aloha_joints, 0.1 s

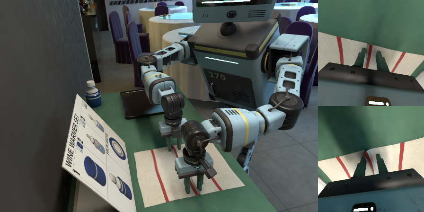R joints 115 5 -98 75 -92 81 13, 531 23 13, -1 0 -100, -84 54 0, 30. L joints 107 24 -80 58 77 -88 91, 654 218 13, 1 0 -100, 85 -53 0, 31. Torso joints 369. Base. Camera 1119 570 621, -61 -65 -46, -71 71 -6
[1.871, 0.419, -1.391, 1.012, 1.348, -1.538, 1.585, 0.28, 2.012, 0.088, -1.706, 1.309, -1.604, 1.418, 0.234, 0.27, 0.369, 0.000, 0.000, 0.000]

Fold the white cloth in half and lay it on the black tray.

[1.863, 0.419, -1.391, 1.007, 1.346, -1.526, 1.581, 0.22, 2.003, 0.086, -1.708, 1.305, -1.602, 1.412, 0.226, 0.21, 0.369, 0.000, 0.000, 0.000]
